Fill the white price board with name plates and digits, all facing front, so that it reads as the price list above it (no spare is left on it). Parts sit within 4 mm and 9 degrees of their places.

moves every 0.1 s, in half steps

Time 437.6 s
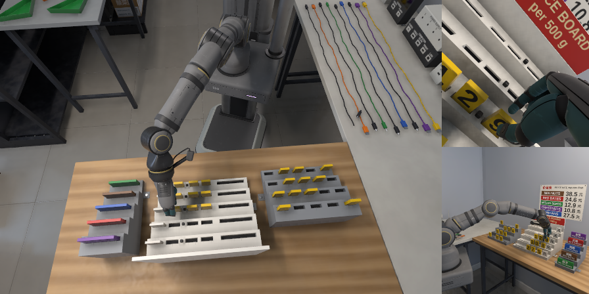C563 R463672288501599488506488401009t513524605i513555605m505536561e495617388

R511450545m500501501
R519456575e536408554
R525468589500500500500
R526478591
R521488576
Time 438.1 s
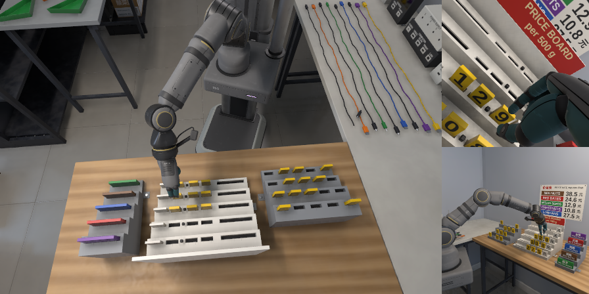C563 R466664301501599487506487401009t513524605i513555605m505537562e500601397

R515494561
R512498543
R507502527
hold
hold
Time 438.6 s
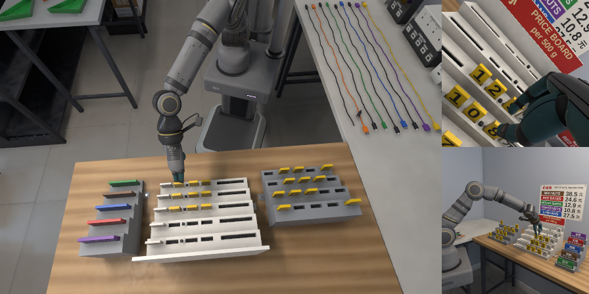C563 R469664309501599488506487401009t513524605i513555605m505537562e502595404

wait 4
R497500499
hold
hold
R498500501
hold
hold
hold
B502498500
B507491500
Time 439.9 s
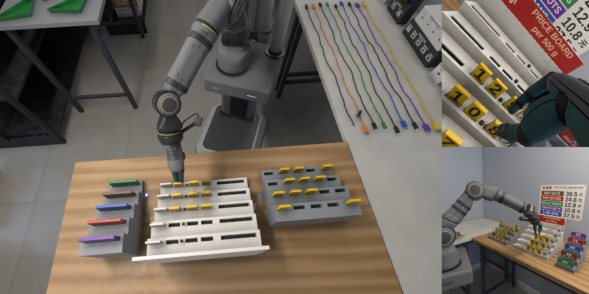C563 R469664310501599488506488401009t513524605i513555605m505537562e502595404

B516480500
B524469500
B532460500
B537453500
B540449500
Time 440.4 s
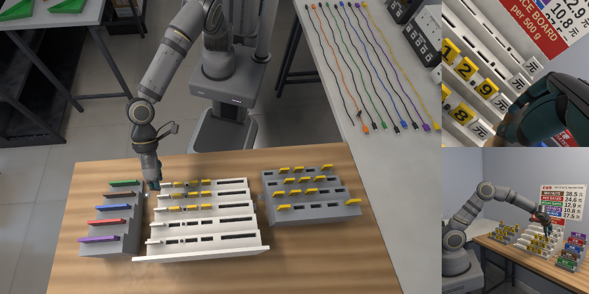C563 R450664302501599488506488401009t513524605i513555605m505537562e483595397

B541448499
B539450499
B536454500
B530462500
B522472500
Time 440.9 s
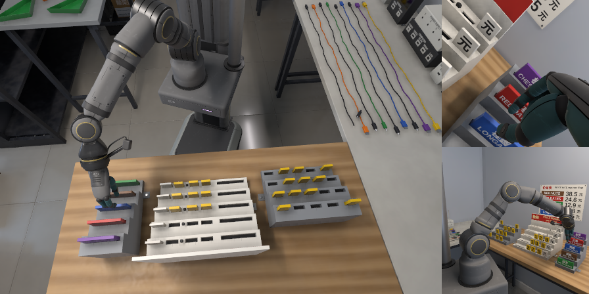C563 R421664291501599488506488401009t513524605i513555605m505537562e454595386

B513483500
hold
hold
hold
hold
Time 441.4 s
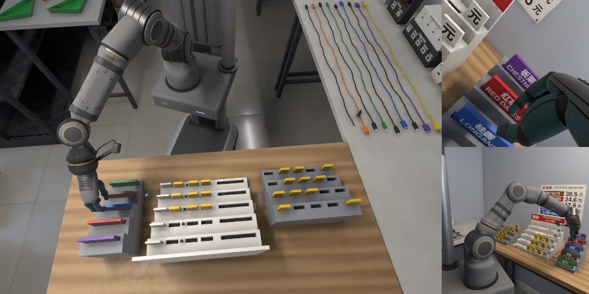C563 R416664290501599488506488401009t513524605i513555605m505537562e449595384

hold
hold
hold
R500508500
R499516498
R499534498500498500500
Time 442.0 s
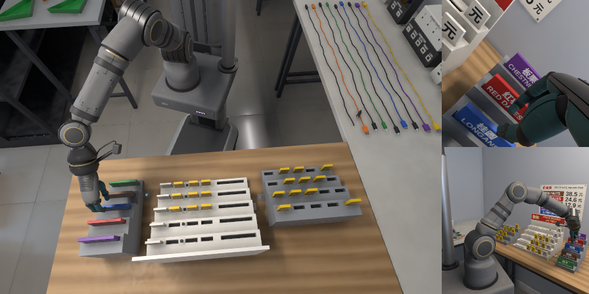C563 R416666289501599488506488401009t513524605i513555605m505537562e449595384

R497544499
R498548501502498499500
R498542501503498501500
R500530500
R500518500
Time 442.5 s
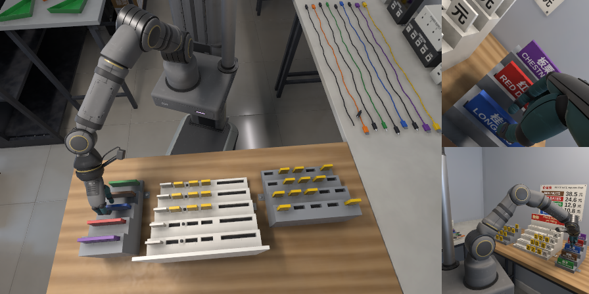C563 R416674289501599489507489401009t513524605i513555605m505537562e447597381

R498510501500498500500
hold
hold
R500498500
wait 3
Rt500504500i500498500
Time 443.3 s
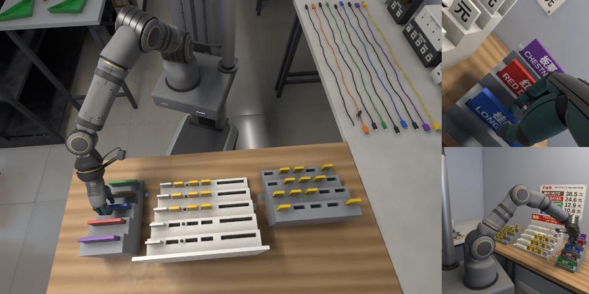C563 R416674289501599489508489401009t513524605i513555605m505537562e447598381

Rt500506500i500496500
Rt500506500i500496500
Rt500506500i500495500
Rt500506500i501495500
Rt500506500i501495500
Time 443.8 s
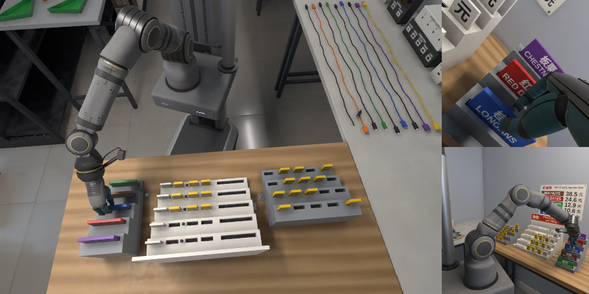C563 R416674289501599489508489401000t513531605i513550606m505537562e447598381

Rt500503499i500498499
Rt501506497i501494497m500500499
R499498498t500509496i501491497m500500497
R498486501
R500470500m500500497
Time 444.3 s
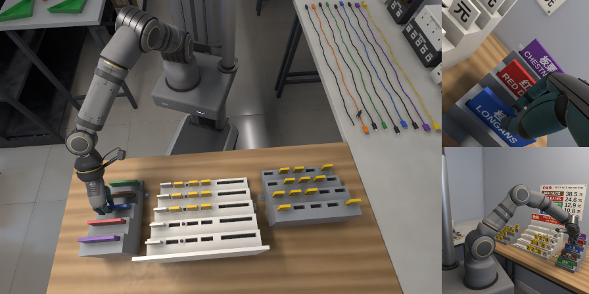C563 R416674289501599489508489401000t513533604i513549605m505537560e447598381

R505446502t501508497m500500497
R515430504
R547428513
R579438523m500500497
R609464532
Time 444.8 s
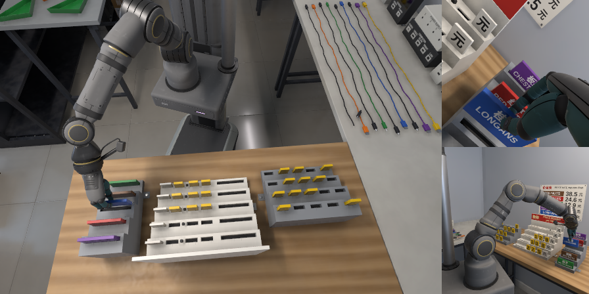C563 R422662291501599489508489401000t513532604i513549605m506537557e451593387

R624486536502502499500
R629506538m500500498
R631514538
R631518538
R629518538
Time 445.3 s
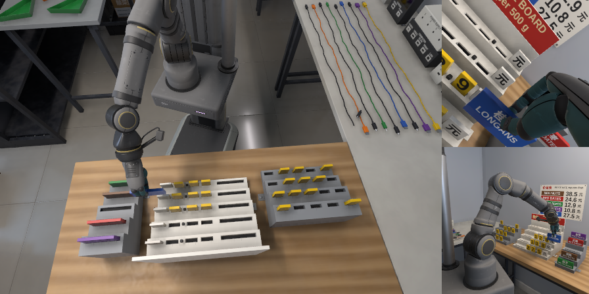C563 R447662298501599489507489401000t513532604i513549605m506537554e460586398

R629518538
R631518538502500499500
R631518538
R631518538
R632518539e566504528
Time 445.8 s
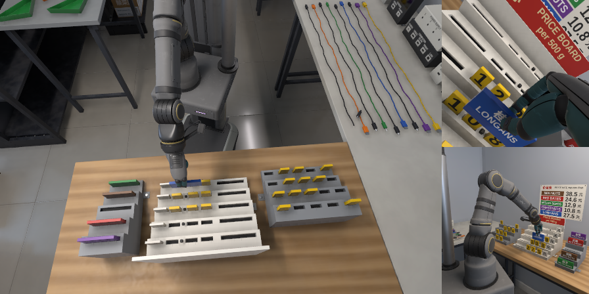C563 R473666306501599490507490401000t513532604i513549605m506537553e467584405

R632520539e579510527
R629526538e587516526
R622534535500502500500e588522523
R602548530
R579558523
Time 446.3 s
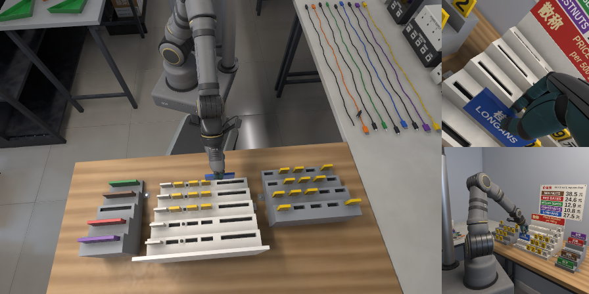C563 R498672313501600490506490401000t513532604i513549605m506537553e483587409

R550562516
R527558508502500499500
R510544504
R503528501
hold
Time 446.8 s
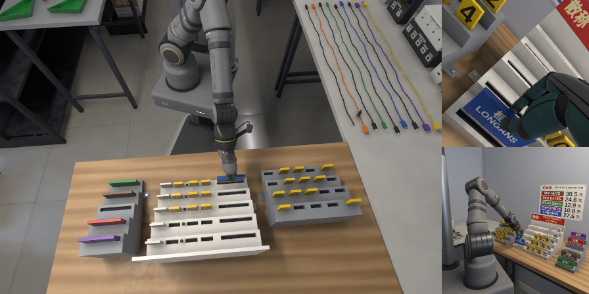C563 R505683315501600491506491401000t513532604i513549605m506537553e490591407

hold
hold
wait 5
R496500502496500500500
R494506502490500498500
R495510504486500497500
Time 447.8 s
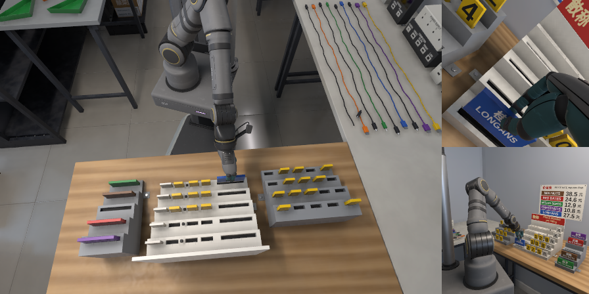C563 R505683315501599489506489401000t513532604i513549605m506537553e490591407

R495514504488500497500
R497514503
R498514501
R498514501
R498516501
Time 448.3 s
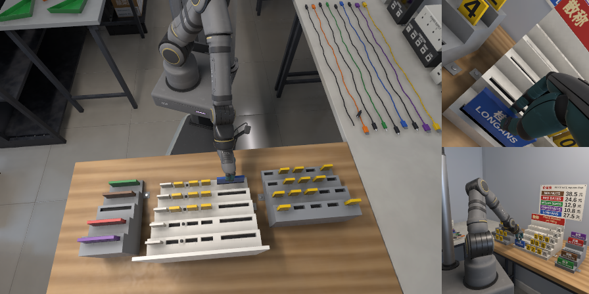C563 R505686316502599484505484402000t513532604i513549605m506537553e491592406

R498516501
R497514499t502508498i501492497m500501499
R497512499
hold
hold
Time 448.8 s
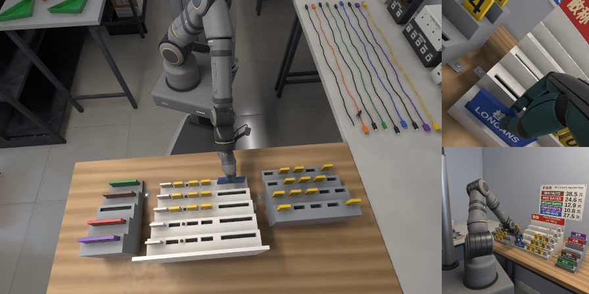C563 R505689316502599483506483402000t514532605i513548605m506538553e492593405

hold
R496504500
R497504499
R500502500
hold
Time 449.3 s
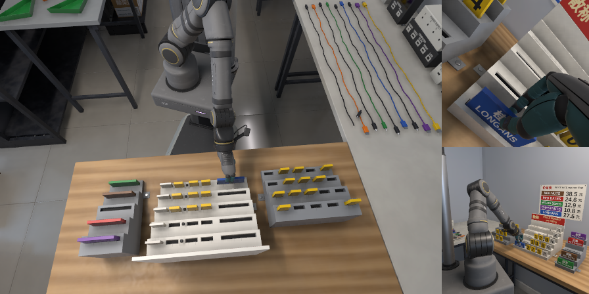C563 R505690316502599484505484402000t514532605i513548605m506538553e492593405

hold
Rt500506498i501494498
Rt500502499i500498499
Rt500499500i500501500
Rt500499500i500501500
Rt501498500i500502500
Rt501497500i500502500
Rt500493500i499505500m500500501
Rm500500502
Rt499496500i500502500m500499504
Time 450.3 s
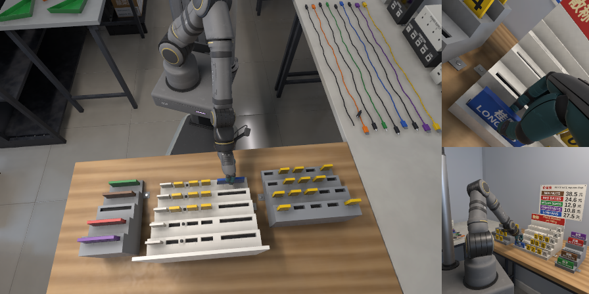C563 R505690316502599484505484401008t514526605i513554605m506538553e492593404

Rm500499507
R498498501m500499504
R498486501
R495470498m500500502
R480452489
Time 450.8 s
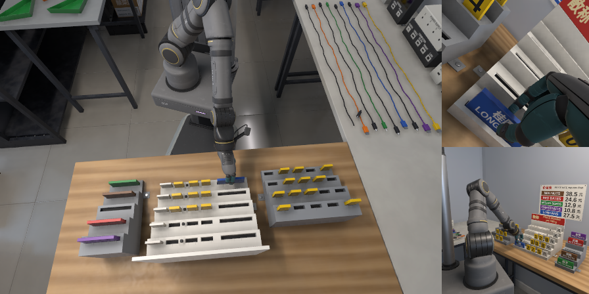C563 R505688316502599484506484402009t513524605i513555605m506537559e492592405

R458440477
R429438461m499500502
R405440445
R388446437501498502500
R380448432m500500501
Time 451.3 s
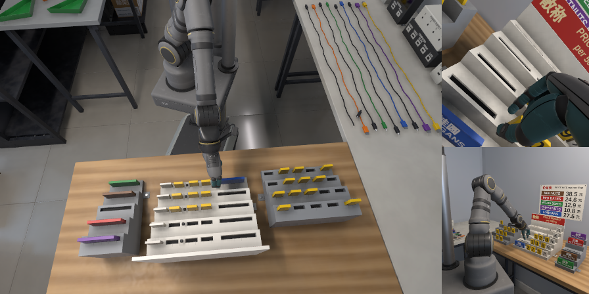C563 R492677308502599484506484401009t513524605i513555605m505537562e479587403

R375450431
R374450430
R372450429
R374452430
R374452430
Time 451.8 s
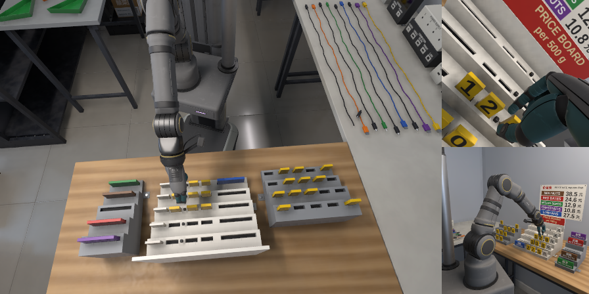C563 R468668294501599484507484401009t513524605i513555605m505536562e460587395

R375454431
R375454431500500500500
R375454431
R375454431
R375456431500500500500
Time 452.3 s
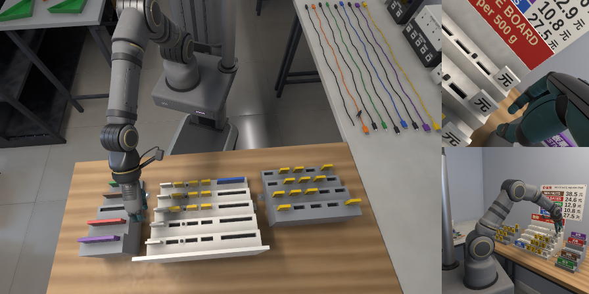C563 R444659280501599485507485401009t513524605i513555605m505536562e447593387

R378458433
R380464434
R392480441
R409500450
R440524467
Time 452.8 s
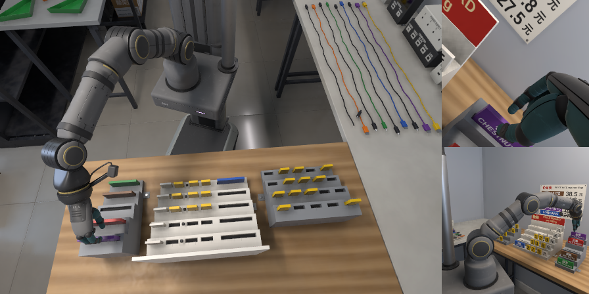C563 R421653268502599486507486401009t513524605i513555605m505536562e438607375

R469538483
R489536494
R497526499
R498514501500500500500
hold
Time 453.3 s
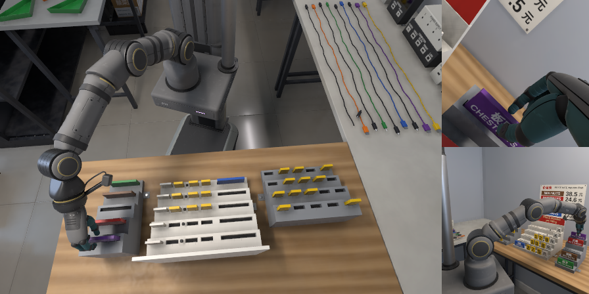C563 R418659265501599485507485401009t513524605i513555605m505536562e435612373

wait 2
R500498500
hold
Rt500506500i500495500
hold
Rt500506500i500495500
Rt500506500i501494500
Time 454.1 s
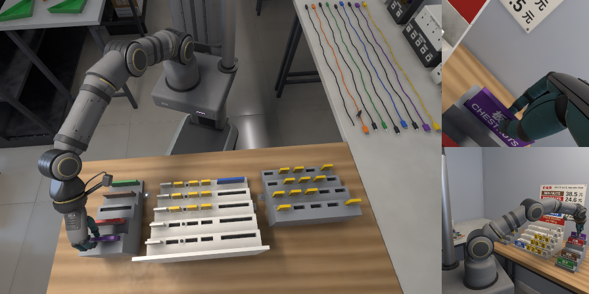C563 R418659265501599485507485401001t513529605i513550606m505537562e435612373

Rt500505500i501495500
Rt500502499i500498499
Rt500506498i500494498m500500499
Rt500509496i501491496m500500497
R500492500
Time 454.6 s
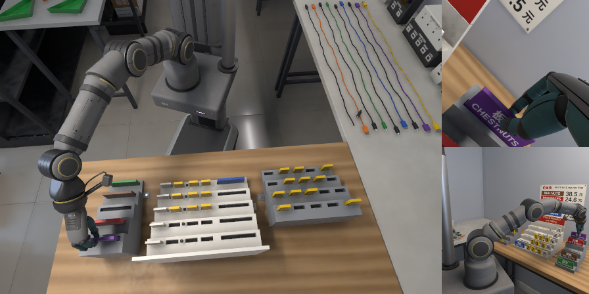C563 R418659265501599485507485401000t513531605i513548605m505537561e435612373

R500478500t501509497i502491497m500500497
R501456502m500500497
R503432503
R524420511m500500497
R556420524
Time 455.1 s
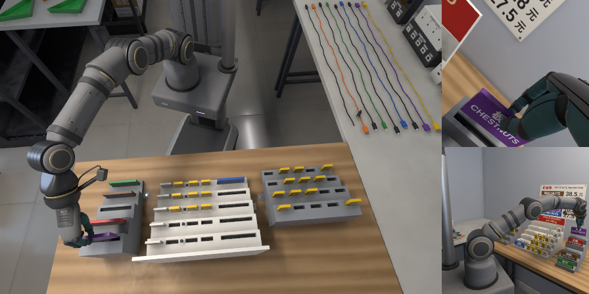C563 R419649266501599485507485401000t513532604i514548605m505537556e437611373

R590442538
R613474550m500500498
R624506556503500501500
R628528556
R628536556m500501498
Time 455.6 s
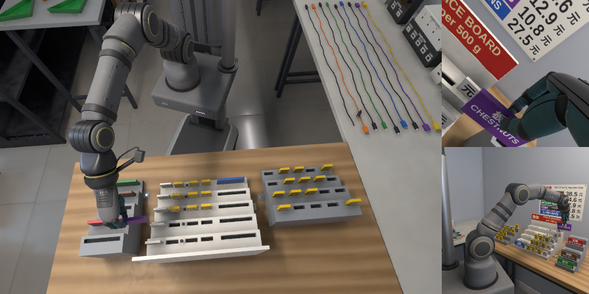C563 R442647276501599486507486401000t513532604i514548605m505537554e447595384

R628540556
R626540557
R626540557502502499500
R628540556
R628538554
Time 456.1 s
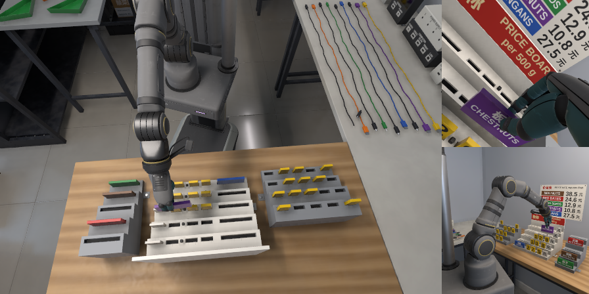C563 R468655287501599486506486401000t513532604i514548605m505538553e458588393

R628538554
R626538555
R626540555502500499500
R623544554t502509497
R614548549
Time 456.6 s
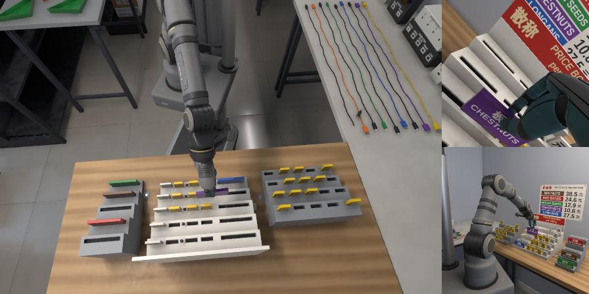C563 R493663298501599487506487401000t513531605i514548605m505538553e469587398

R598556541
R572558532
R546556522
R524548511
R510534504
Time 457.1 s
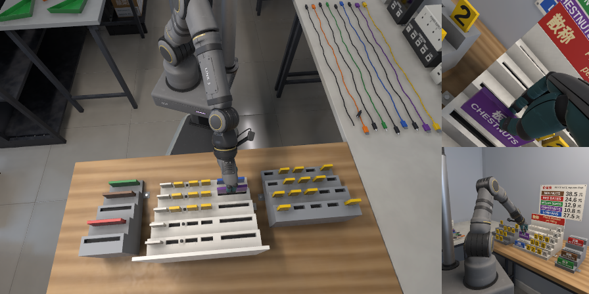C563 R505674303501599487506487401000t514532605i514548605m505538553e480589399

R503522501
hold
hold
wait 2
R498502501500502500500
R497506503496504500500
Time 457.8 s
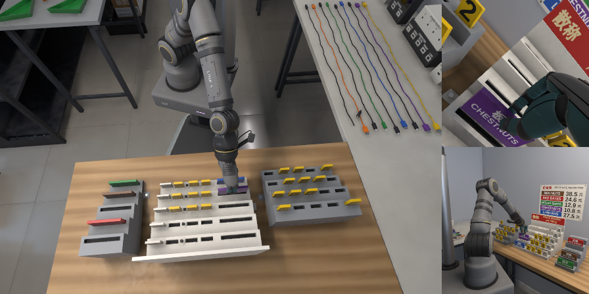C563 R505676303501599487506487401000t514532605i514548605m505538553e482590398

R497510503494506501500
R497512503
R496512502
R496514502
R496514500
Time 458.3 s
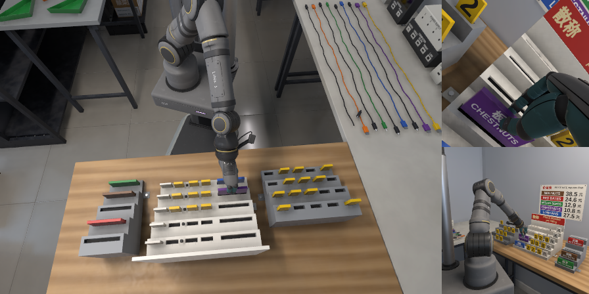C563 R505679303500599484504484401000t514532605i514548605m505538553e487592400

R498514501
R499514498
R498514501
R497512499
hold
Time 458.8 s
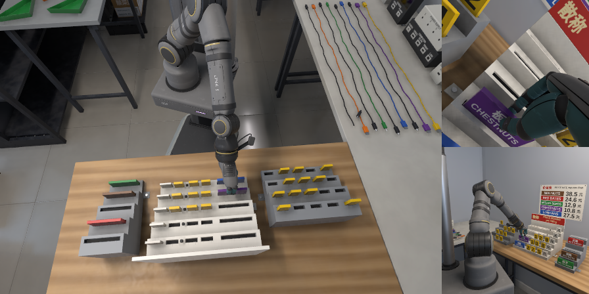C563 R505682303500599484504484401000t514532605i514548605m505538553e489594399

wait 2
Rt502508498i500492498
Rt501504499i500497499
Rt500499500i501500500
Ri501501500
Rt500498500i500502500
Rt500498500i499502500
